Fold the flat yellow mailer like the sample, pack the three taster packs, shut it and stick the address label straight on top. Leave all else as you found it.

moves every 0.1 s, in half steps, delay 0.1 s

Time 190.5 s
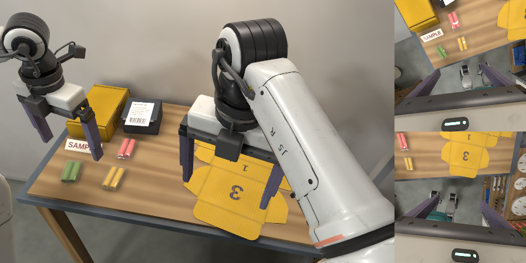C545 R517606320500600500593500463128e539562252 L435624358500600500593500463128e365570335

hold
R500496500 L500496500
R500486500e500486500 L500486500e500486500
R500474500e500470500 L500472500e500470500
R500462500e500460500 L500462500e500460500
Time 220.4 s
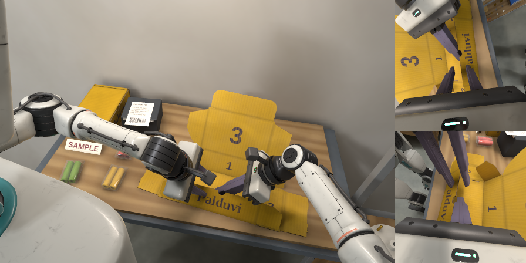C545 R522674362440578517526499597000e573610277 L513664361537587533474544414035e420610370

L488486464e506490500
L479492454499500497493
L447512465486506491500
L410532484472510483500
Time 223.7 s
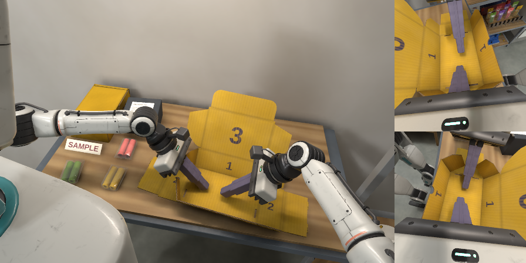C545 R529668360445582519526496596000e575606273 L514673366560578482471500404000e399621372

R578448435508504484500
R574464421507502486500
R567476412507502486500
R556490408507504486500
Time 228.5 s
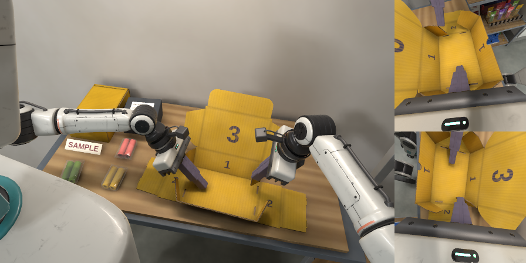C545 R547657366478594526528480594000e576599274 L513671367560578482472499404000e397620373

R444488426501502498540e509484441 L476446506479466511500
R442506421501500498540e505490442 L471450510471454515500
R441514418501500498528e503494439 L459462512468450516500
R445512424503500499500e500490449 L452470514467448515500
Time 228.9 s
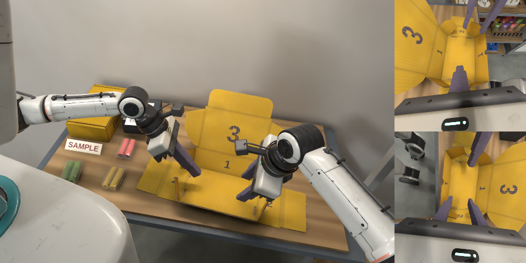C545 R535652350481594529528477593057e578595262 L507659369558580485497483401000e393614375

R465508455 L445484516467448515500e459488506
R488502485 L444492518468448516500e456488503
L442498517467448515500e455492500
L442500517467448515500
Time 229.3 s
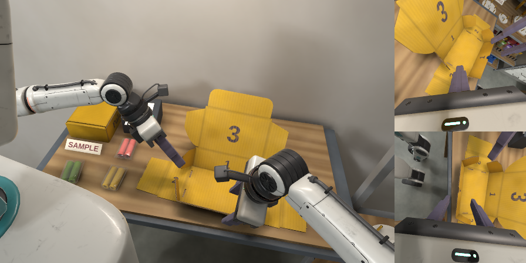C545 R527654340482594531528475593066e578594254 L495654372554583487538462416000e385611376

L442496519467448515500
L442496517467448515500
L442498517468450516500
L448498515471454515500
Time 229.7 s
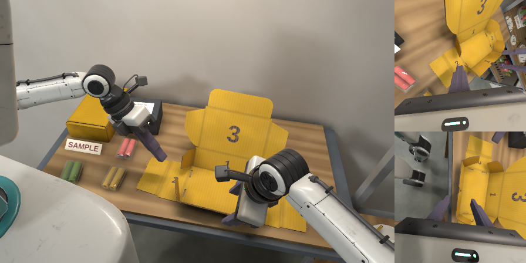C545 R527654339482594530528476593066e578594254 L482654376550585486571450450000e375610376

L469498510482470508500
L490500503
hold
L500502500
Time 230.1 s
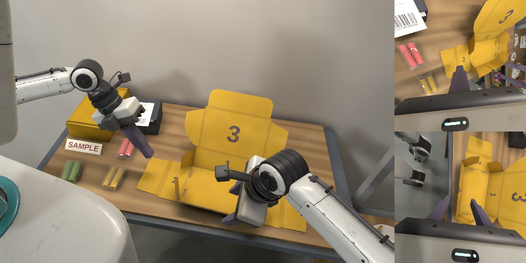C545 R527654339482594530528476593066e578594255 L475653378548586486583450475000e370609375

hold
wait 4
L499498497
hold
hold
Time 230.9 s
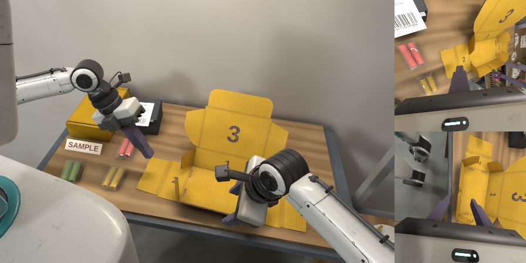C545 R527654339482594530528476593066e578594255 L474653378548587486583450474000e370609375

hold
R503546510500498500500
R504588518500496500500
R503584516500496500500
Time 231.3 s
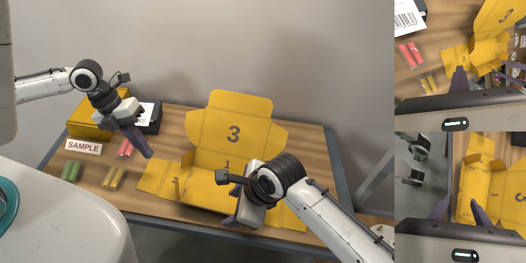C545 R528661341482594530527476593066e578595255 L474653378548587486583450474000e369609375

R502554511500496500460
R501526509501498498460 L500500500
R503510510500500500460
R505504510500500500500
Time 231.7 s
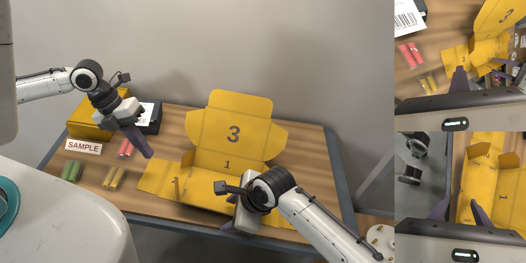C545 R528671344481594529525476594066e577600258 L474653378548587486583450474000e369609375

R503502510
R500500506500500500460
R501498503500500500474
hold
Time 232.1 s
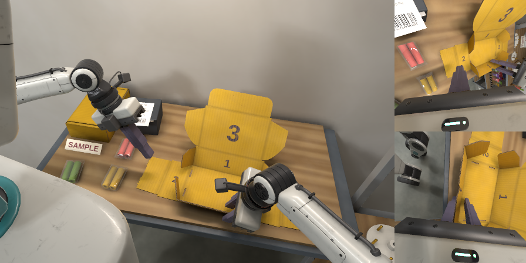C545 R528672345481594529525476594026e577600260 L474653378548587486583450474000e369609375

hold
hold
hold
hold
R503482499500500504500 L479522505500498500500
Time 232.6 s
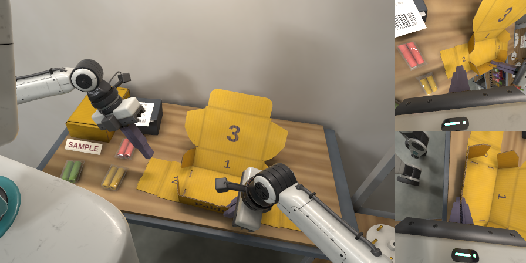C545 R529671345481594529525476594003e577600260 L474653378548587486583450474000e369609375

R507462498503500510500 L455544511500496500500
R507452498505500510500 L446550512498494499500
R507456498503502510500 L452550510
R504474500502502507500 L472558507500498500500
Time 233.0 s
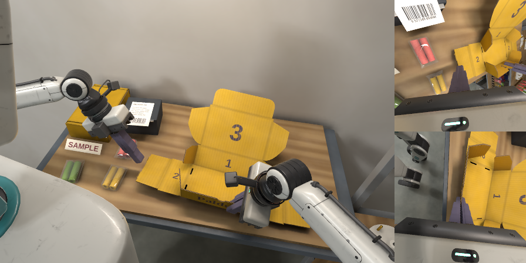C545 R530663345475592531526475593003e577598256 L465662380549586487583450477000e361612371

R502492501 L495560502
L514538497e513510500
L526510493
L533498491
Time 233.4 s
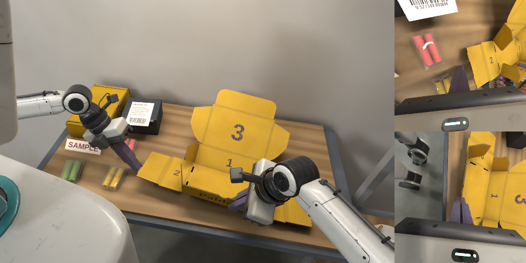C545 R530661345474591532528476593003e577596254 L465672380549586487583449478000e359616369

R500504500 L533498491
R500520500499498497500 L524496494
R500538500496498492500 L514494497
R497546501497500490500 L514478497504500500500
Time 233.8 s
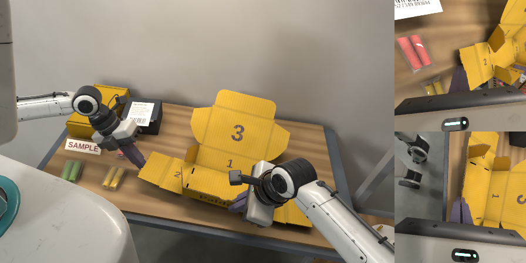C545 R531664345476592531526476593003e577597255 L471671379548587487584450478000e365617371

R497544501499500491500 L519460494507500498500
R500526500 L531444490510500497500
R500510500497500497500 L540438489513500494530
L545454489518502485500
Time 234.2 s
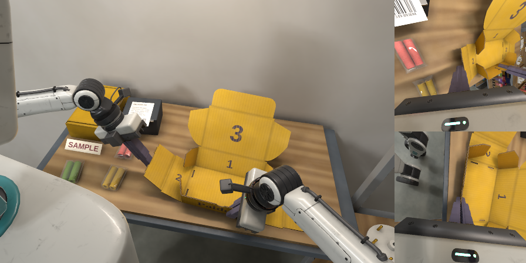C545 R530671345480593530525475594003e577600258 L477662377550586493583450475000e368614373

L544478491521502478540
L542496490512504479540
R500502500500500500500 L545506489503504482540
L549510488498502489530e525514501
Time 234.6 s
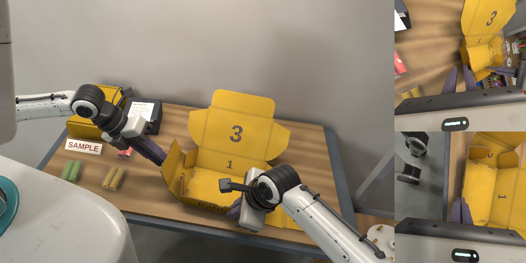C545 R531671345481594529525476594003e577600259 L486657375561579501575442467031e370615373

L550508487
L550504487499500502500
L547506488502500505497
L545504487503498510500
